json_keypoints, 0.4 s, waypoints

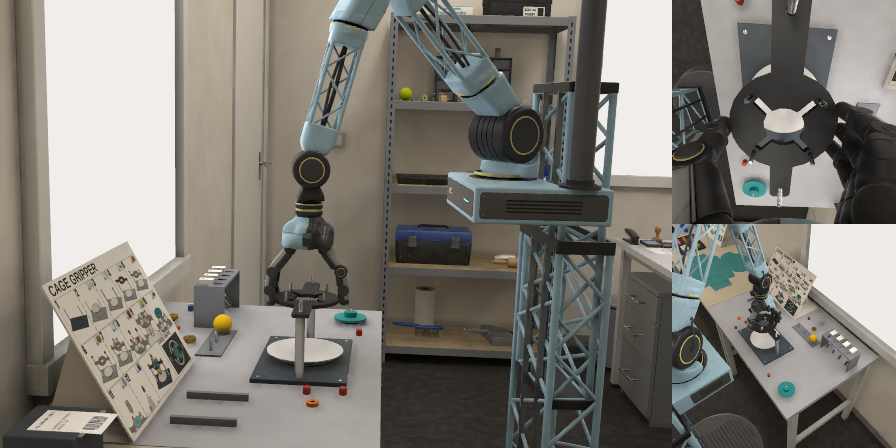R 527 199 154, 0 1 -100, 100 -8 0, 138, tips 0 -82 176, 30 74 178, 0 79 178, -30 72 178. Base. Camera 515 1873 574, -3 -99 -15, -100 2 3
{"arm": {"points": [526.9, 198.1, 273.9, 448.5, 205.6, 153.7, 606.0, 192.9, 154.1], "thumb": [0.0, -81.8, 176.2], "index": [30.3, 73.9, 178.3], "middle": [0.0, 79.4, 177.9], "ring": [-30.3, 72.3, 178.5]}, "base": [0.0, 0.0, 0.000]}

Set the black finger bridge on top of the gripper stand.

{"arm": {"points": [526.5, 198.3, 271.6, 440.9, 206.2, 151.5, 612.7, 192.2, 151.8], "thumb": [0.0, -90.9, 176.6], "index": [30.3, 117.8, 162.0], "middle": [0.0, 86.5, 179.1], "ring": [-30.3, 119.2, 161.9]}, "base": [0.2, 0.0, 0.000]}
